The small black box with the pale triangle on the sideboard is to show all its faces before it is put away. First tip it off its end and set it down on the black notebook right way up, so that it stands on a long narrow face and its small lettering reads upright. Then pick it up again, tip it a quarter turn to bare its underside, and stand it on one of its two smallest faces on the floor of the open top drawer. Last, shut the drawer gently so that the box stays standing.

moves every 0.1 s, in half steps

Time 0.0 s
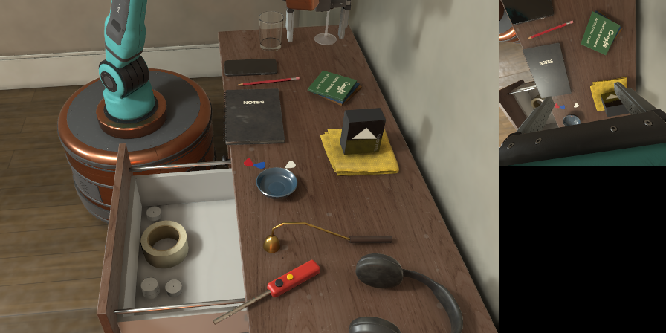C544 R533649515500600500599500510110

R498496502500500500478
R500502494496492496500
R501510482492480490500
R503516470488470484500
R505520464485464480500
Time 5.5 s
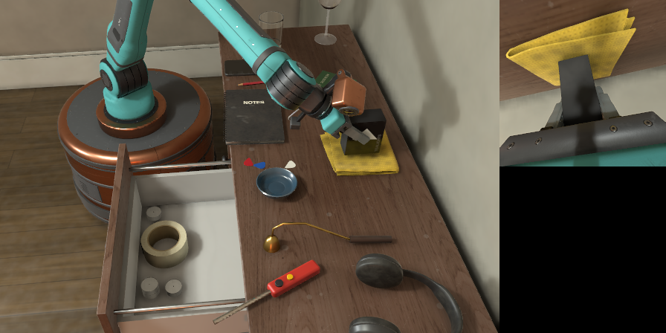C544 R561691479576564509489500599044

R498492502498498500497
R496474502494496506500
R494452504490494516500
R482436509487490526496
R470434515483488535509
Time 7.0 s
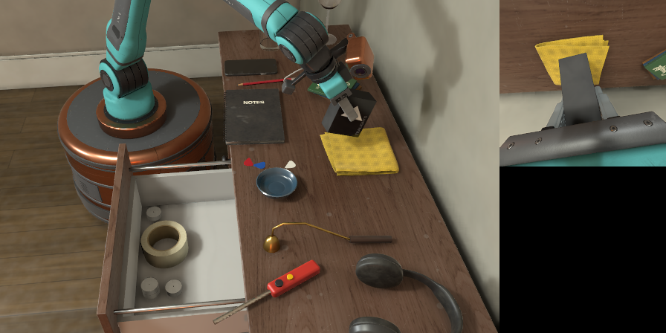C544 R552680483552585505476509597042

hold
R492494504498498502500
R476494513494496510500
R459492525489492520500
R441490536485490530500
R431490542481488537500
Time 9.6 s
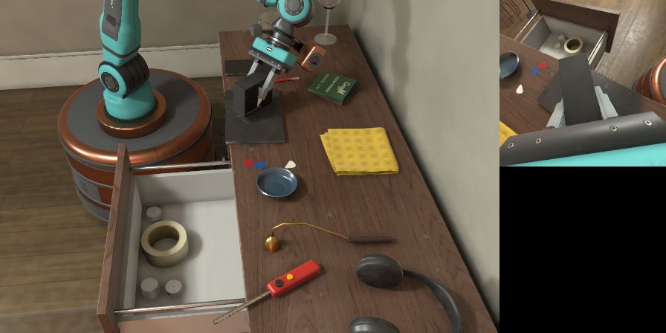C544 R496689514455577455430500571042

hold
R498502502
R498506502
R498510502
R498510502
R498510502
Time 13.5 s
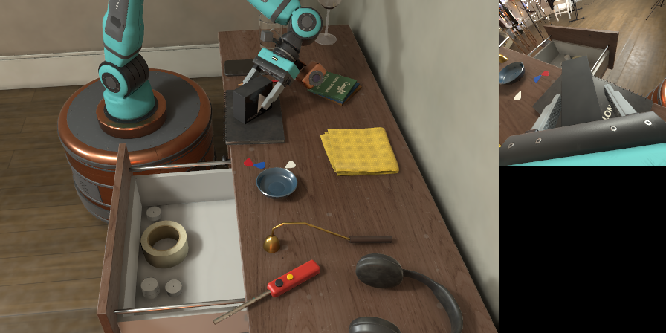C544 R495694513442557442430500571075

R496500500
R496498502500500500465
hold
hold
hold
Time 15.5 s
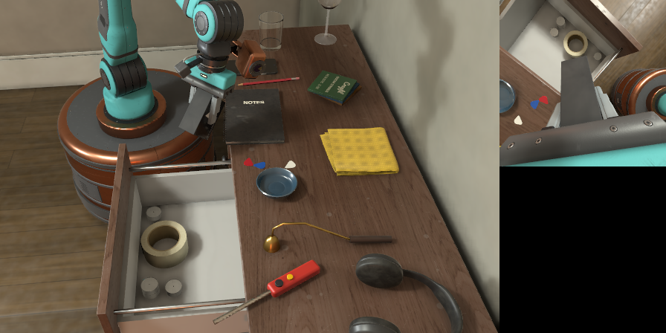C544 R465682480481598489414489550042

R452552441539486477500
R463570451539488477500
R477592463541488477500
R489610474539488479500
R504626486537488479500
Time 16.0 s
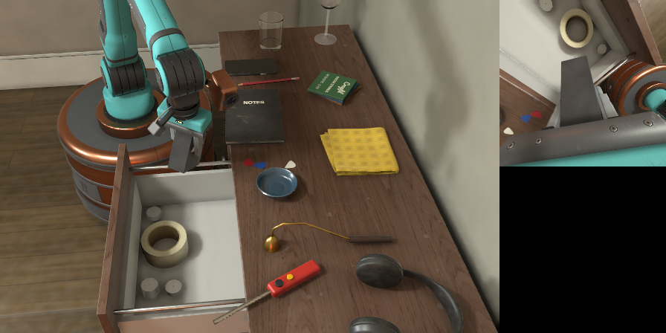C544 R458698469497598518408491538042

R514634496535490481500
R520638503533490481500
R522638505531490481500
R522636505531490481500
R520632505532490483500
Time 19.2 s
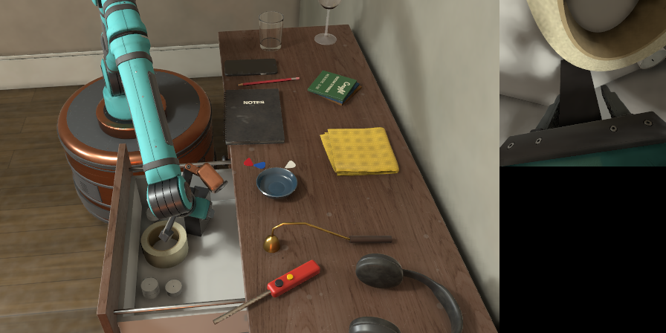C544 R460752471516582554404500529065

R498468496
R496440492
R494410488
R494398486
R496420488
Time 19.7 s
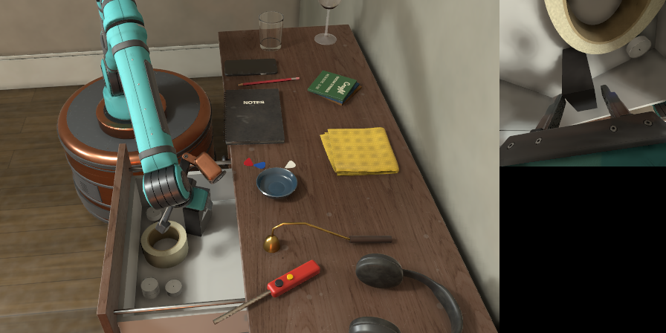C544 R459740469516582554404500529065

hold
hold
hold
hold
R486454496502506500500
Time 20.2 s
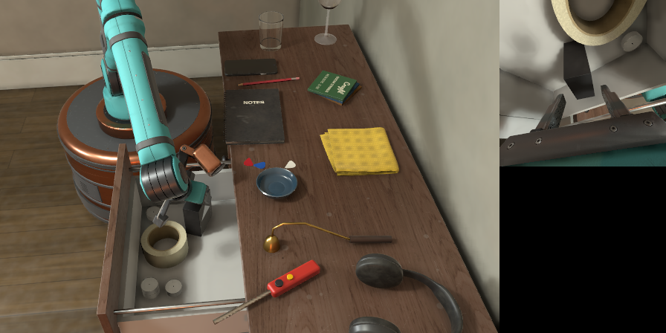C544 R459735468516582555404500529065

R474412489502510498500
R459376483502516498500
R449370477500518498460
R437380472502524498460
R421392464502530498460
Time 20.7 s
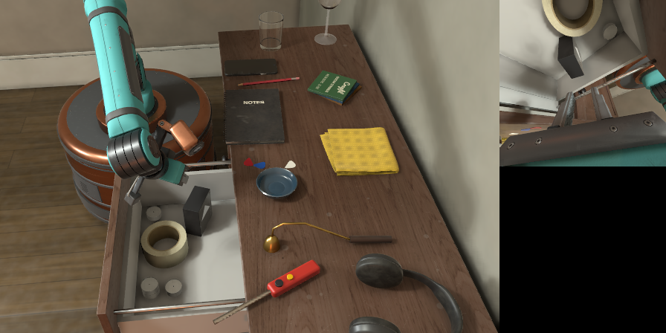C544 R450711463525581553409501541021

R403414455504536498469
R388436449504540498500
R380462443504544496500
R374478442504546496500
R372490440502548498500
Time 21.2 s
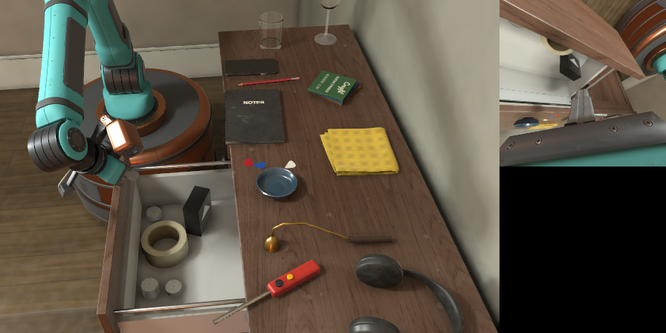C544 R426701452542579545426501567000

R372498440502548498500
R378512444502548498500
R388530447504546496500
R415566458504544498500
R447596472502538498500
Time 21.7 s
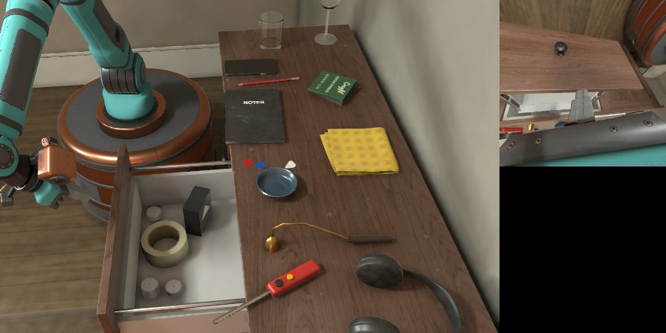C544 R403708441556577530452500588000

R490610488502530500500
R524602499500522500500
R546572505500514500500
R554538508
R556512508
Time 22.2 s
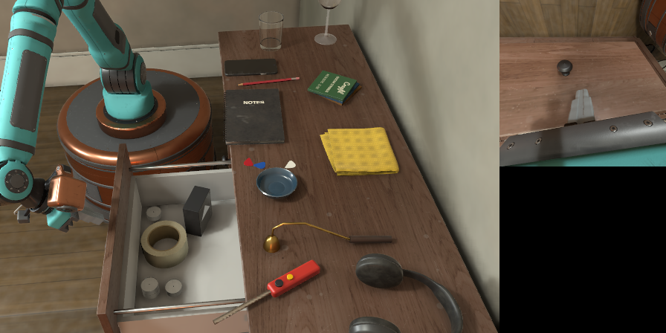C544 R409724440560576523464500593000

R554500508
R558498508
R566498508
R578498510
R588498511
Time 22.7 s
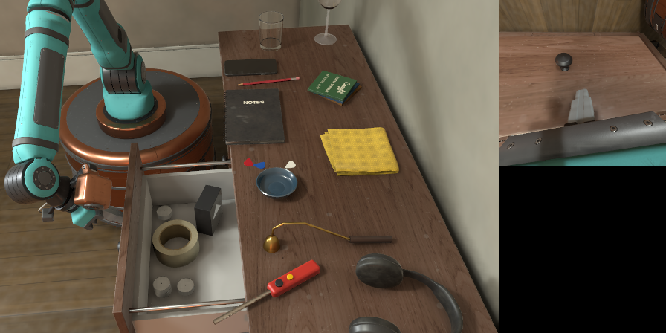C544 R422725442560577523464500593000

R598498511
R604496513
R610496513
R610496515
R612496513
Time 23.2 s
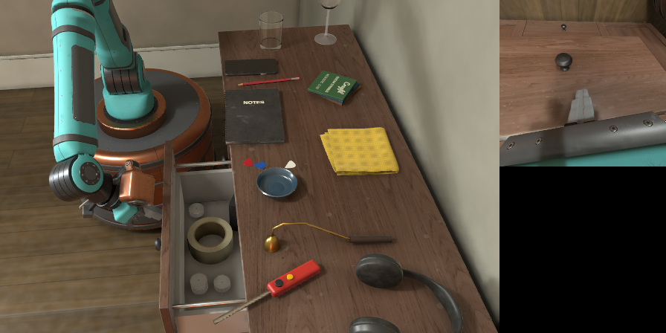C544 R444725444560577523464500593000

R610496513
R610498513
R610498515
R604498513
R598496513
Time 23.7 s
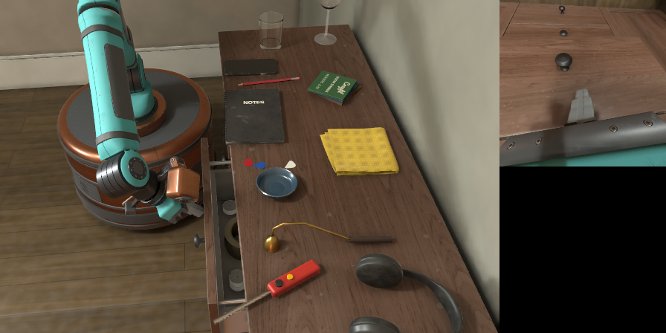C544 R467725446560577523464500593000

R588496511
R578496510
R564496508
R552496506
R542496507
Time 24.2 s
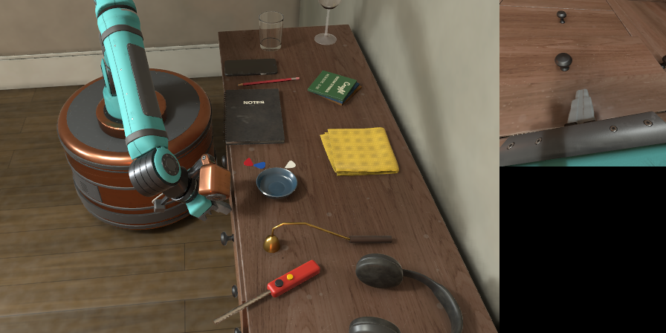C544 R482725448560577523464500593000

R534496505
hold
R508498502
hold
hold
hold
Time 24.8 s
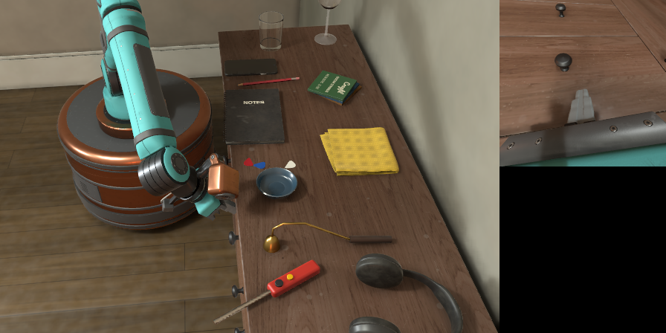C544 R486725448560577523464500593000

R468482499
R438468494500500500540
R408452491500500500540
R398448491500500500540
R402450493500500500540
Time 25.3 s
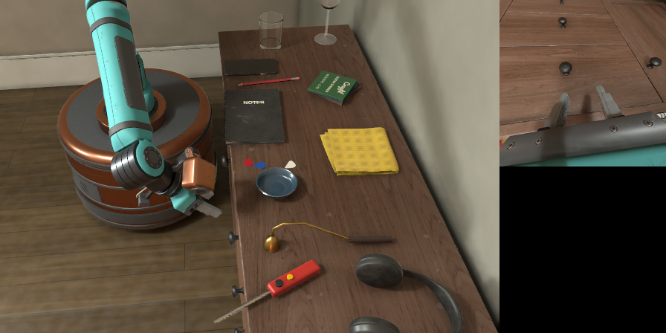C544 R471718447560576523464500593061

R414456494500500500540
R440470496500500500539
hold
hold
hold
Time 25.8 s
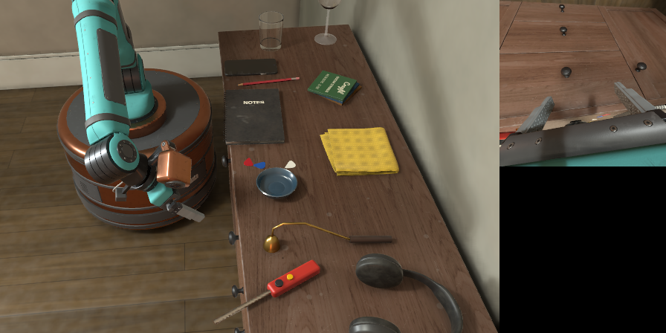C544 R462713446560576523464500593110

hold
hold
hold
hold
hold
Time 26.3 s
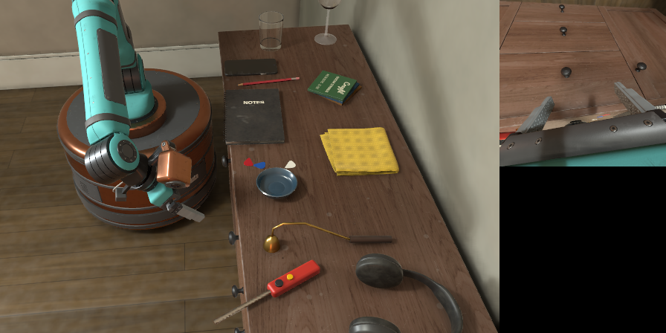C544 R462713446560576523464500593110

hold
hold
hold
hold
hold
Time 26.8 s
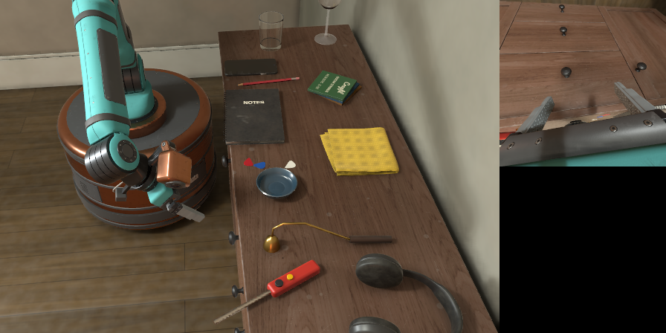C544 R462713446560576523464500593110

done
